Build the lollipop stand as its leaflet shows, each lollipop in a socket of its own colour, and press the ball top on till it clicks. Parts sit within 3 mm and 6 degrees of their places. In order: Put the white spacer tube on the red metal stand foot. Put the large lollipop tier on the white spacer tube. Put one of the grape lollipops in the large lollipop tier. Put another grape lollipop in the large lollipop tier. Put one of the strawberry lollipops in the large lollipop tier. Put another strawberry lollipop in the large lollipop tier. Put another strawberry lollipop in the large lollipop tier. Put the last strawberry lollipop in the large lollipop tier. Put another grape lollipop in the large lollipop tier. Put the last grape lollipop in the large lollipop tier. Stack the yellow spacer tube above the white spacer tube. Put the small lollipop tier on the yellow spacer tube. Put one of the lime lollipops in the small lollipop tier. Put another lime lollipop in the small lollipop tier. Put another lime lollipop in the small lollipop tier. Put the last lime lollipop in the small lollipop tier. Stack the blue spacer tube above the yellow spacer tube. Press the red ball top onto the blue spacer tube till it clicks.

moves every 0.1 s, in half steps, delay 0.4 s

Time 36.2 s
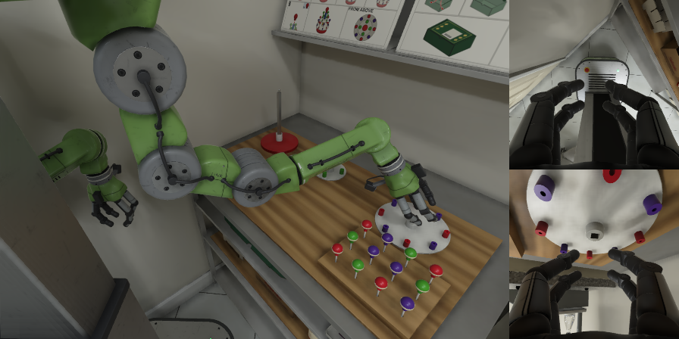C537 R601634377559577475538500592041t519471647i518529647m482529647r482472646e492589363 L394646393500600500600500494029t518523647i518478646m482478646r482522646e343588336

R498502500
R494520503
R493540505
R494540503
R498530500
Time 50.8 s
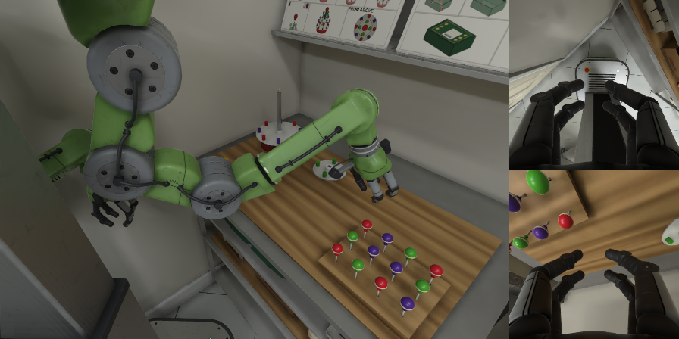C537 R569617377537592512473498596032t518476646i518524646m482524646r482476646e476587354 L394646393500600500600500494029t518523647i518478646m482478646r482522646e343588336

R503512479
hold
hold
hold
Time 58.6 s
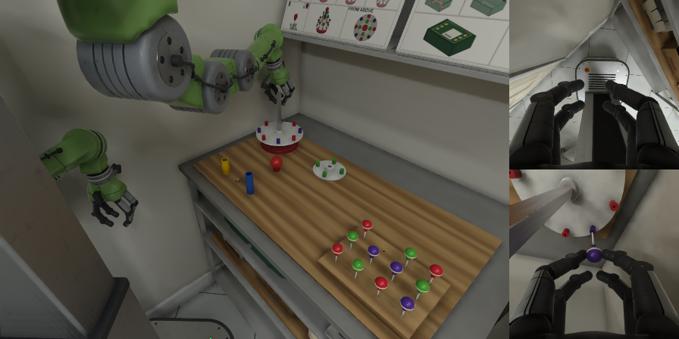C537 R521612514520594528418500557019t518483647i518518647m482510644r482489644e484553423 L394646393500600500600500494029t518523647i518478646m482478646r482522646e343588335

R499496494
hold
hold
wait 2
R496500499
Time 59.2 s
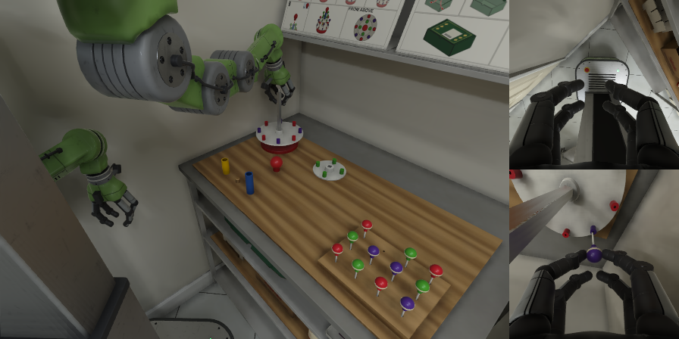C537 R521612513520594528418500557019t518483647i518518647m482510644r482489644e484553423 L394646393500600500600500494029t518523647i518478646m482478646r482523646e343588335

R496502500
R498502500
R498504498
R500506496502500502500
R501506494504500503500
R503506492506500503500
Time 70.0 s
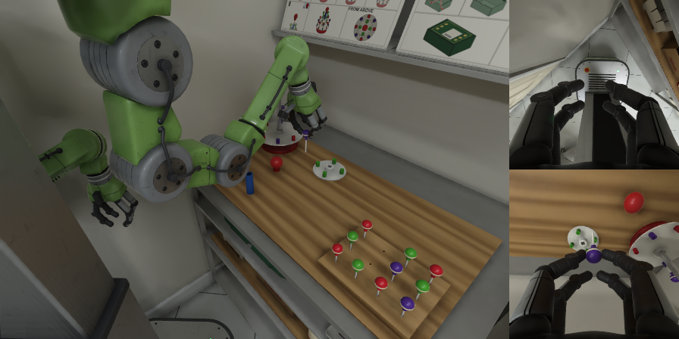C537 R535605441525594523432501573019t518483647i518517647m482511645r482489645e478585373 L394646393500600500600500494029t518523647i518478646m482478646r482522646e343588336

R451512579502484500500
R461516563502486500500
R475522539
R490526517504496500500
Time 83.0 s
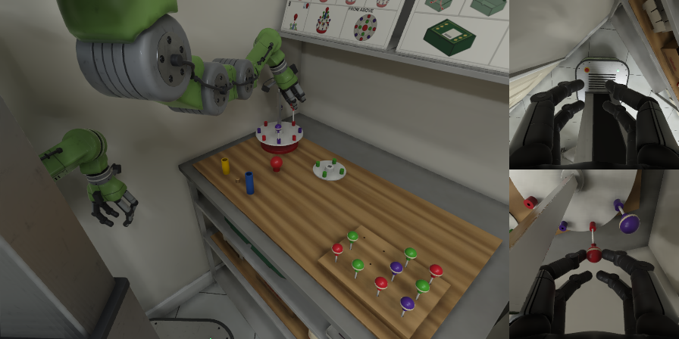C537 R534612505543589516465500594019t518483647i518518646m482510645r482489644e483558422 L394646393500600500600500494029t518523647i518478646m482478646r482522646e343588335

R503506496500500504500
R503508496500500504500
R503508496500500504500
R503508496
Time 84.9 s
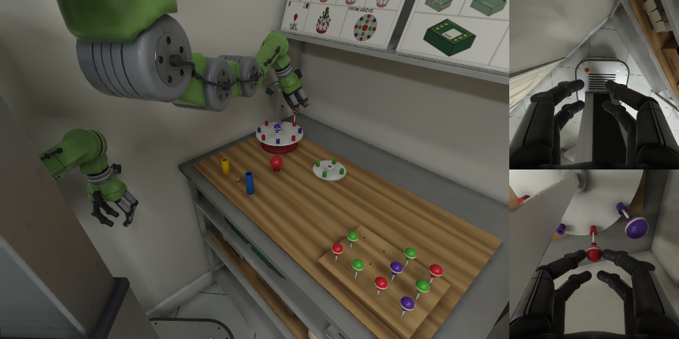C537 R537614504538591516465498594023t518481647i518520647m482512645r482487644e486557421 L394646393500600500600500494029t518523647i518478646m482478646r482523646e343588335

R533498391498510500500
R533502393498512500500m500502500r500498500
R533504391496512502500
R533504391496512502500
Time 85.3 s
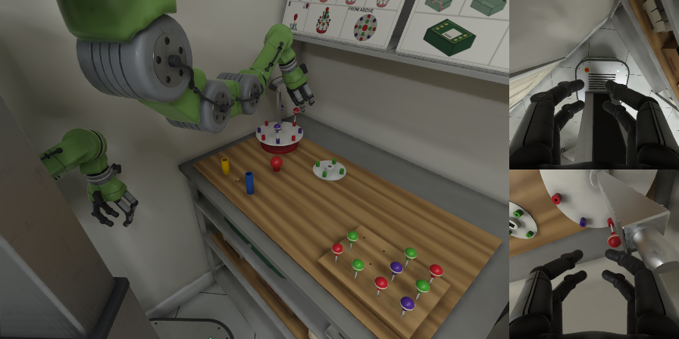C537 R540609492538591515470497595032t518476647i518524647m482521646r482479646e486566413 L394646393500600500600500494029t518523647i518478646m482478646r482522646e343588335

R533506391498512500500
R533506391498512500500
R533506391496512502500
R535504393496512502500
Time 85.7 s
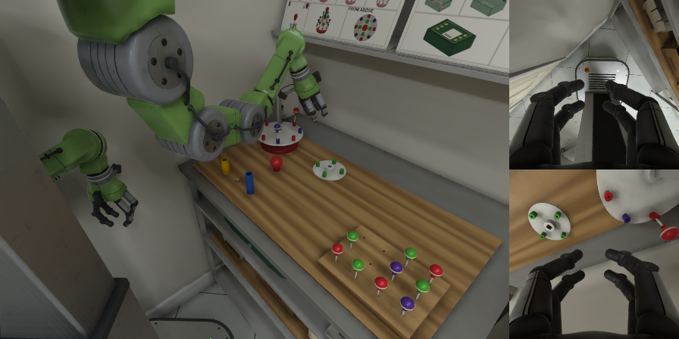C537 R548609469538592512477497597032t518476647i518524647m482524647r482477646e487577399 L394646393500600500600500494029t518523647i518478646m482478646r482522646e343588336

R535504391498512500500
R533506391498512500500
R533506391498512502500
R533504391498512502500
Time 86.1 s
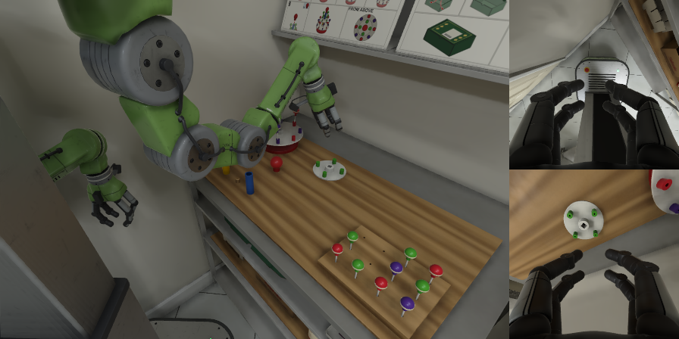C537 R555610446538592508485497599032t518476647i518524647m482524647r482476646e487584386 L394646393500600500600500494029t518523647i518478646m482478646r482522646e343588336

R533504393498510500500
R533506391496510500500
R533504393498512502500
R531502393498512502500
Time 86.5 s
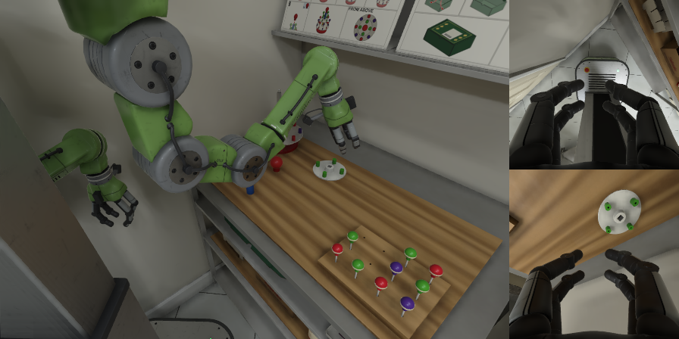C537 R562611423537593505494497600032t518476647i518524647m482524647r482476646e487588375 L394646393500600500600500494029t518523647i518478646m482478646r482522646e343588336

R531504393498512500500
R531504393498512500500
R531504393498512500500
R531504393498510500500
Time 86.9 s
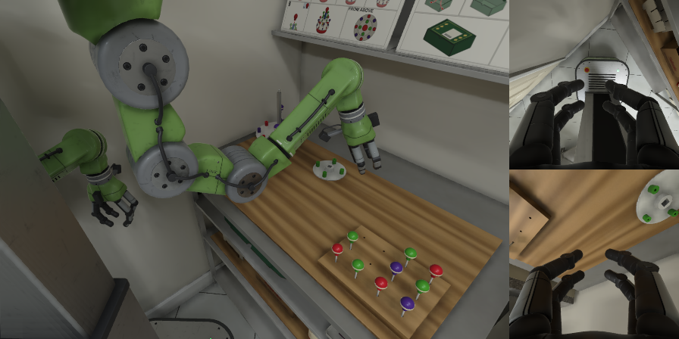C537 R569612400537593502501498600032t518476647i518524647m482524647r482476646e487590366 L394646393500600500600500494029t518523647i518478646m482478646r482522646e343588336

R533504395498510500500
R533504395498512500500
R531506395498512500500
R529508396498510500500
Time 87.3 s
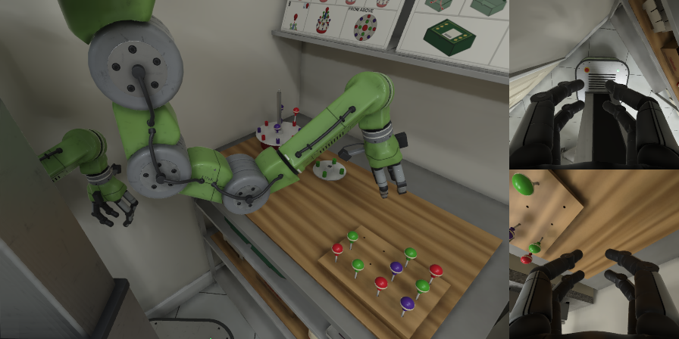C537 R576613377536593498510498600032t518476647i518524647m482524647r482476646e489590359 L394646393500600500600500494029t518523647i518478646m482478646r482522646e343588336

R528512400498510500500
R527516408498510500500
R520520433500508500500
R511522458500506500500
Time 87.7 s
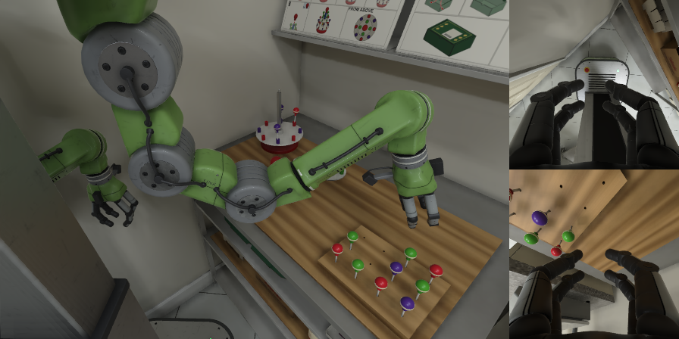C537 R584615354535594495517499598032t518476647i518524647m482524647r482476646e493590352 L394646393500600500600500494029t518523647i518478646m482478646r482522646e343588336

R503514479
Re490486499
Re492484503 Le500502500
hold
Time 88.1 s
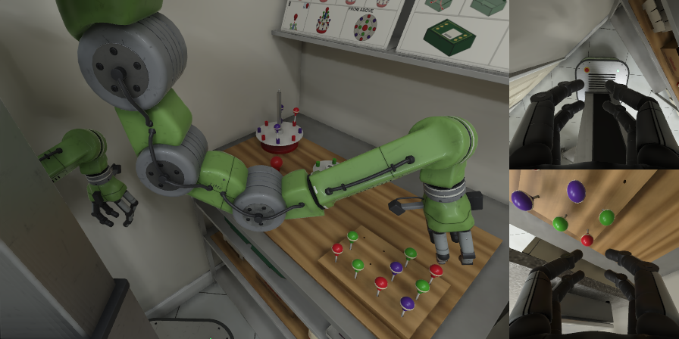C537 R590619335533594493524499597032t518476647i518524647m482524647r482476646e498589346 L394646393500600500600500494029t518523647i518478646m482478646r482522646e343588336

hold
hold
hold
hold
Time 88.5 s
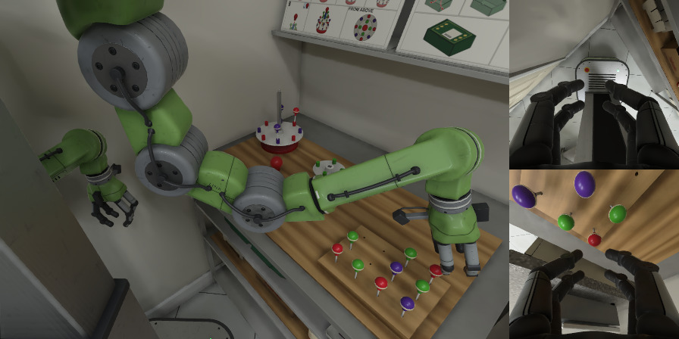C537 R590621333533594492525500597032t518476647i518524647m482524647r482476646e497587345 L394646393500600500600500494029t518523647i518478646m482478646r482522646e343588336

hold
hold
R496498502
hold
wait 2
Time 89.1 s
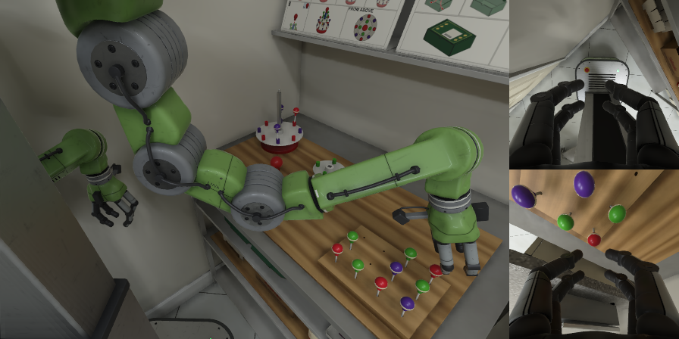C537 R590621333533594492525500597032t518476647i518524647m482524647r482476646e497587345 L394646393500600500600500494029t518523647i518478646m482478646r482522646e343588336

R498516502
R498532502
R498536502
R498530500
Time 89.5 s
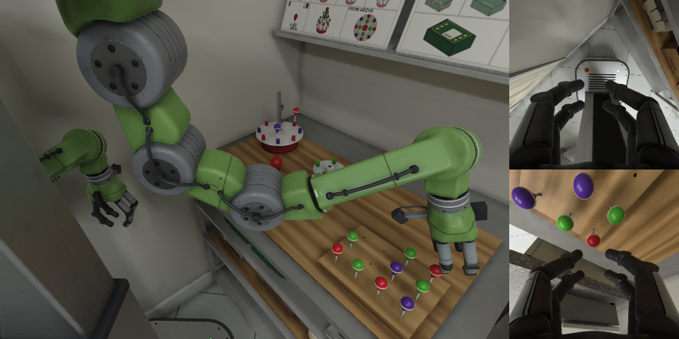C537 R590621333533594492525500597032t518476647i518524647m482524647r482476646e497587346 L394646393500600500600500494029t518523647i518478646m482478646r482522646e343588336

R498524500
R498518500
hold
hold
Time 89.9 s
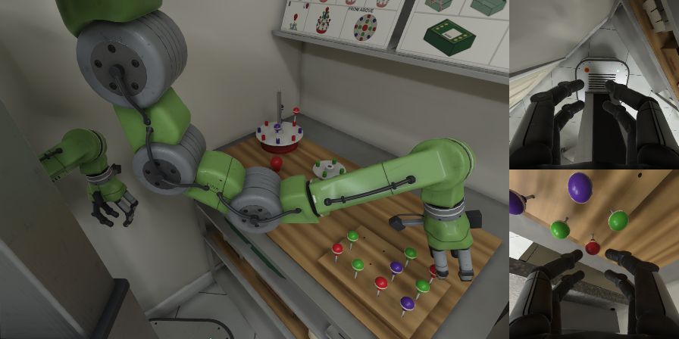C537 R590627334533594492525500597032t518476647i518524647m482524647r482476646e496589346 L394646393500600500600500494029t518523647i518478646m482478646r482522646e343588336

hold
hold
hold
R498500498t500506499i500494500m500494500r500505500
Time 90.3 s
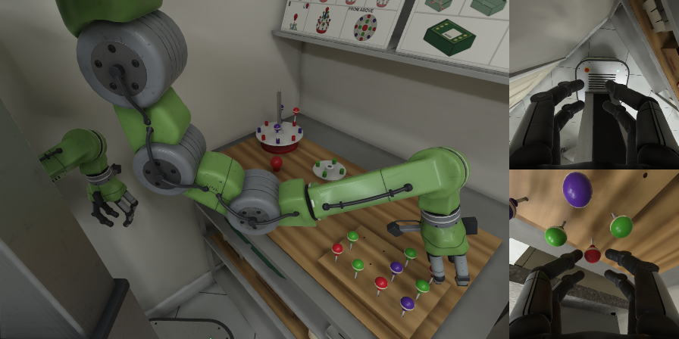C537 R590630334533594492525500597032t518476647i518524647m482524647r482476646e495590346 L394646393500600500600500494029t518523647i518478646m482478646r482522646e343588336

R498500496i500489500m500489500r500511500
Rt500506500
Rt500504500i500495500m500495500r500505500
Rt500502499i500497499m500498499r500501499
Rt500505498i500493497m500495498r500504498
Rt500504498
R500496500t500506498i500492497m500495498r500505498
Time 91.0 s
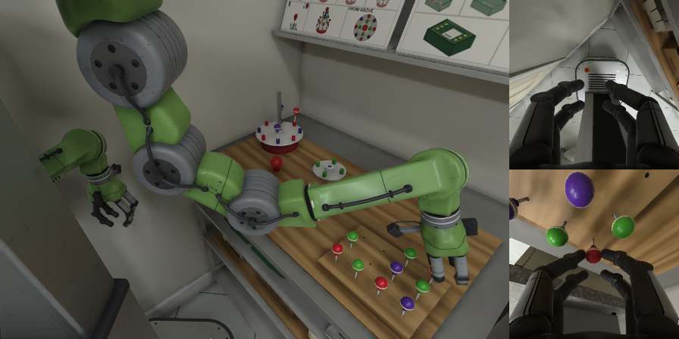C537 R590631333533594492525500597020t518481647i518517647m482516647r482484647e495590346 L394646393500600500600500494029t518523647i518478646m482478646r482522646e343588336

R498476500r500503499
R498454498
R498444500
R496440502
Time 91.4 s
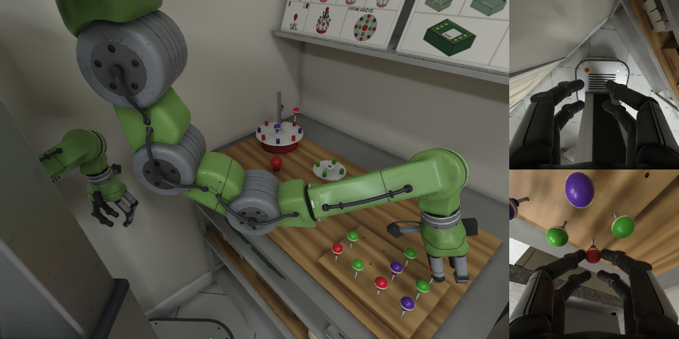C537 R590631333533594492525500597019t518482646i518516647m482511645r482488645e495590346 L394646393500600500600500494029t518523647i518478646m482478646r482523646e343588336

R490438513
R481436529
R468442552
R455454574
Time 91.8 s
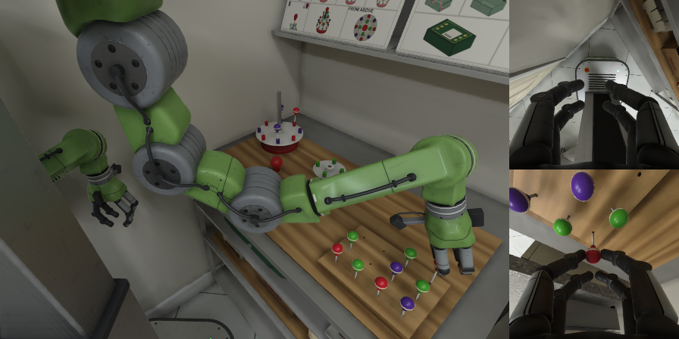C537 R590621333533594492525499597019t518482646i518516647m482508644r482491644e497587346 L394646393500600500600500494029t518523647i518478646m482478646r482522646e343588336

R446468587
R443478594
R441488596
R442496598
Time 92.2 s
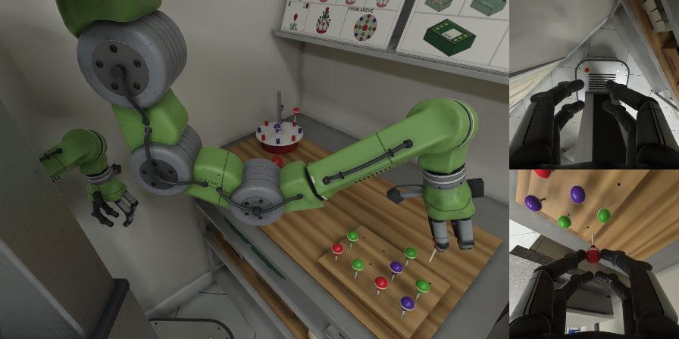C537 R585609341534594492525499597019t518482646i518516647m482508644r482491644e495585349 L394646393500600500600500494029t518523647i518478646m482478646r482522646e343588336

R442500598
R441500596
R439500596
R439500596
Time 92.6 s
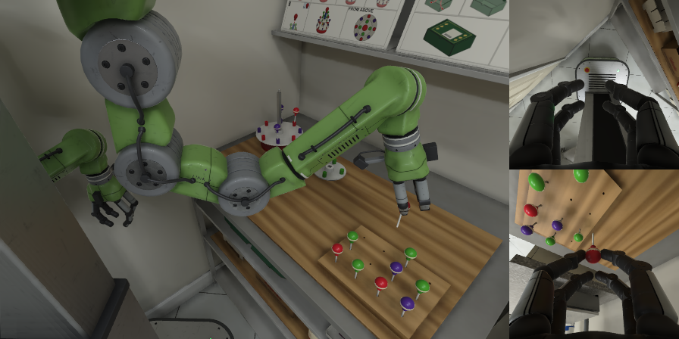C537 R575605358534594491525500597019t518482646i518516647m482508644r482491644e488585354 L394646393500600500600500494029t518523647i518478646m482478646r482522646e343588336

R441498596
R441500596
R441500596
R441498594
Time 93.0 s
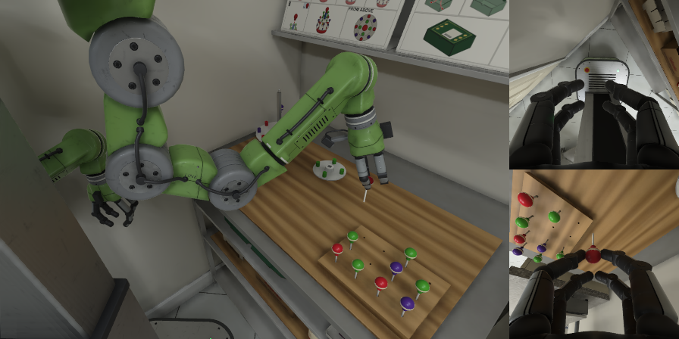C537 R563605379534594491525500597019t518482646i518516647m482508644r482491644e481586359 L394646393500600500600500494029t518523647i518478646m482478646r482523646e343588336

R441498596
R441500594
R441500594
R441498594
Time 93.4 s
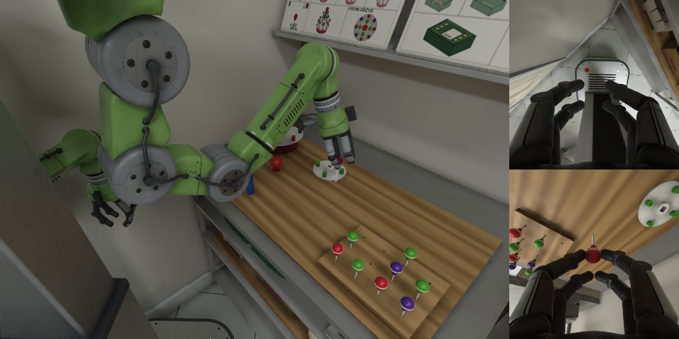C537 R550605400534594491525500597019t518482646i518516647m482508644r482491644e477586365 L394646393500600500600500494029t518523647i518478646m482478646r482522646e343588336

R443498594
R443498594
R441498594
R441496594
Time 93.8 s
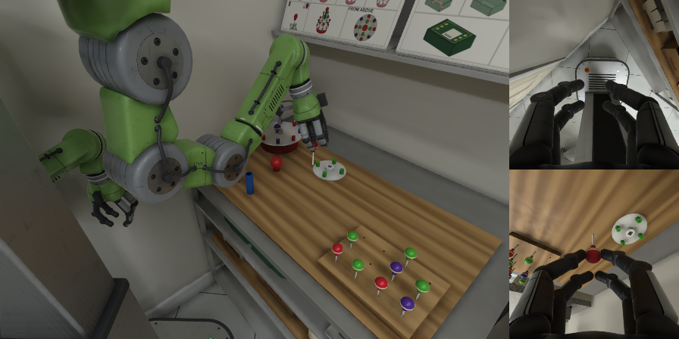C537 R538605421533594491526500597019t518482646i518516647m482508644r482491644e476583373 L394646393500600500600500494029t518523647i518478646m482478646r482522646e343588336

R441498594
R443500594
R443502592
R445504590
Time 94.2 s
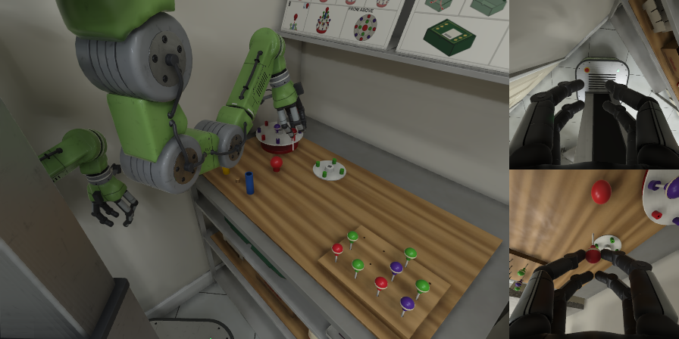C537 R526605442533594491526500597019t518482646i518516647m482508644r482491644e475580385 L394646393500600500600500494029t518523647i518478646m482478646r482522646e343588336

R450510583
R456516570
R473524542
R488526518
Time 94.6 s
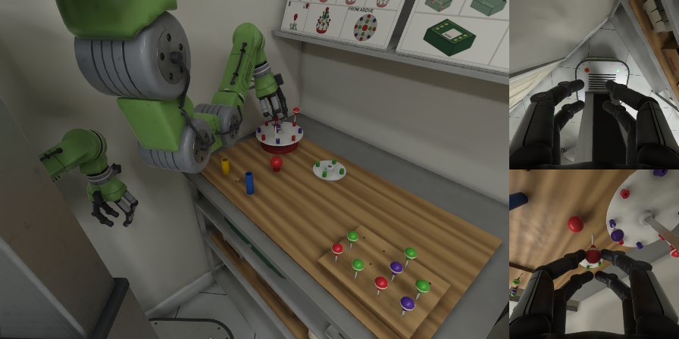C537 R512605465533594490526501597019t518482646i518516647m482508644r482491644e472575403 L394646393500600500600500494029t518523647i518478646m482478646r482523646e343588336

R498518502
hold
hold
R500498498
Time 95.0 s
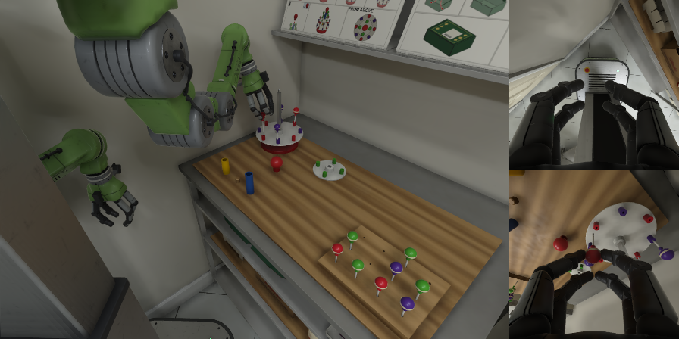C537 R504609477533594490526501597019t518482646i518516647m482508644r482491644e470574411 L394646394500600500600500494029t518523647i518478646m482478646r482523646e343588336

hold
hold
hold
hold
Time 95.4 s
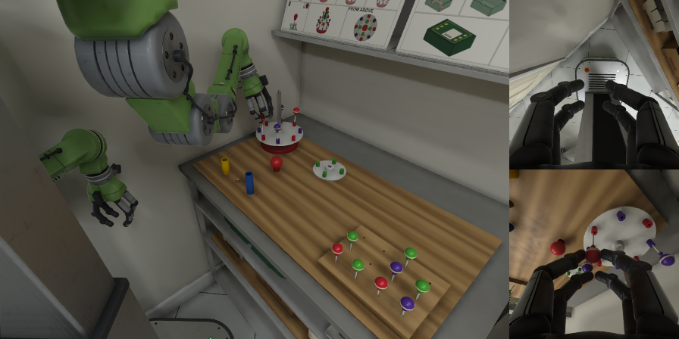C537 R504611478533594492525500597019t518482646i518516647m482508644r482491644e470575411 L394646393500600500600500494029t518523647i518478646m482478646r482523646e343588335

hold
R501498496
hold
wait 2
R500500498
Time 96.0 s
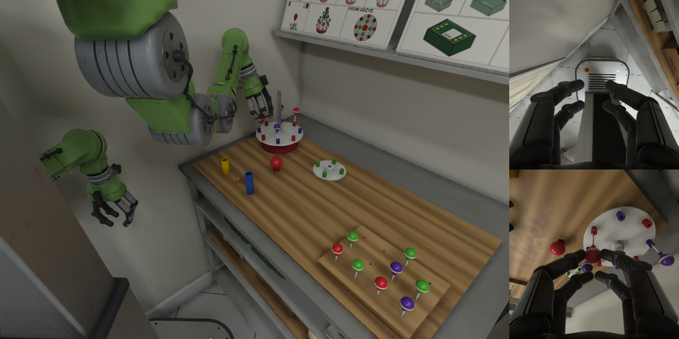C537 R504611478533594492525500597019t518482646i518516647m482508644r482491644e470575411 L394646393500600500600500494029t518523647i518478646m482478646r482522646e343588336

R502502502
R502504502
R500506500
R500506498
R500506496502500500500
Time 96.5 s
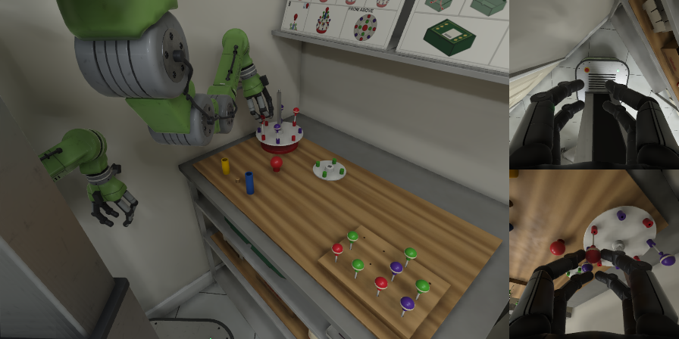C537 R504612478533594492525500597019t518482646i518516647m482508644r482491644e470575410 L394646393500600500600500494029t518523647i518478646m482478646r482522646e343588336

R499508494504500500500
R499510492504500501500
R499510492506500501500
R501510494
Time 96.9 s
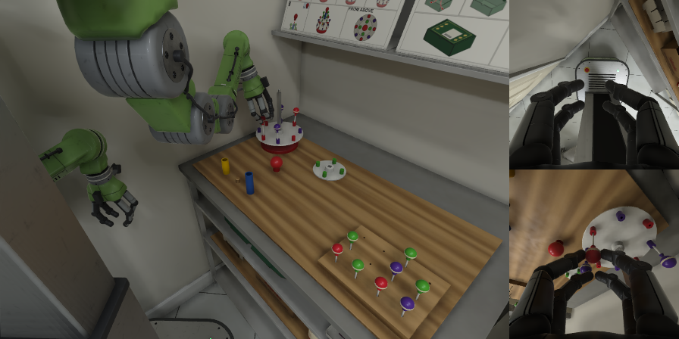C537 R504613479533594492525499597019t518482646i518516647m482508644r482491644e470576411 L394646393500600500600500494029t518523647i518478646m482478646r482522646e343588336

R501510496504500500500
R501506496
R500504496
hold
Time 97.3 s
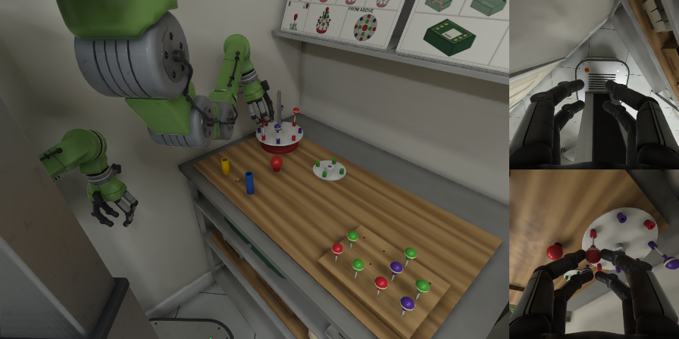C537 R504616478533594495525496597019t518482646i518516647m482508644r482491644e470579408 L394646393500600500600500494029t518523647i518478646m482478646r482522646e343588336

hold
hold
hold
Rt500504499i500496499
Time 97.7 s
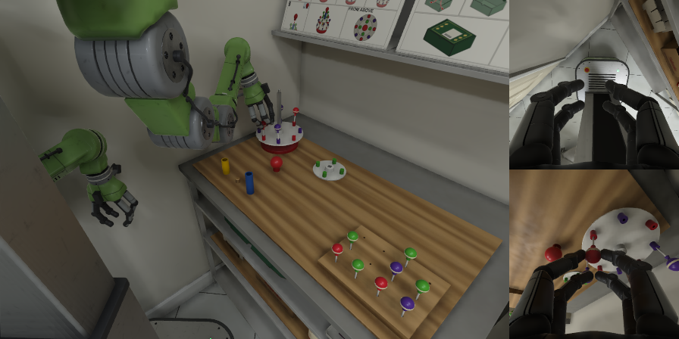C537 R505617477533594496525495597019t518482646i518516647m482508644r482491644e470580407 L394646393500600500600500494029t518523647i518478646m482478646r482522646e343588336

R500498498500498500500t500501500i500499500
Rt500499500i500501500m500501500r500499500
R500494498500500500500t500498500i500501500m500502500r500498500
R500478496500502500500t500498499i500502499m500503500r500497500
R505460489t500497499i500503499m500504500r500496500
R522460467500504498500t500495500i500506500m500510501r500490501
R539470441498506496500t500497500m500511502r500490502
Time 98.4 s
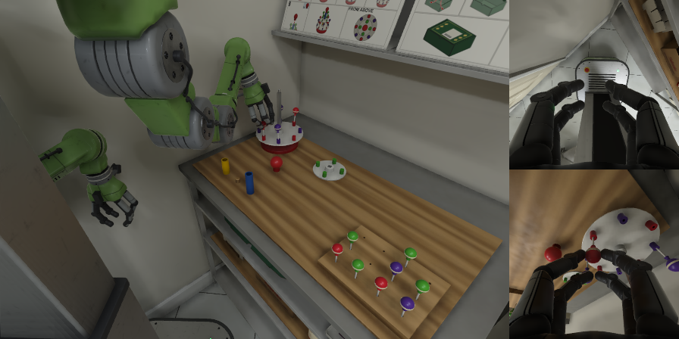C537 R505617477533594497524495597020t518481647i518517647m482508644r482491644e470580407 L394646393500600500600500494029t518523647i518478646m482478646r482522646e343588336

R551482423496508497500m500510502r500491502
R558492412496510497500
R561500408495510495500r500497501
R563502410495508495500t500500501m500502501r500498501
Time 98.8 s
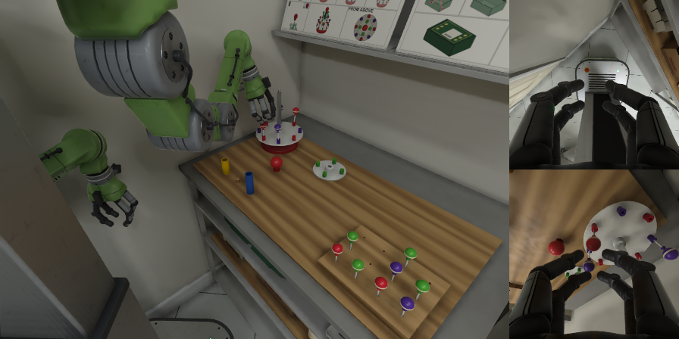C537 R507611474534594496526495596027t518477646i518520646m482513644r482486644e471579406 L394646393500600500600500494029t518523647i518478646m482478646r482522646e343588336

R563504410495508495500
R561506408495510495500
R559506408493510495500
R557506406494508497500
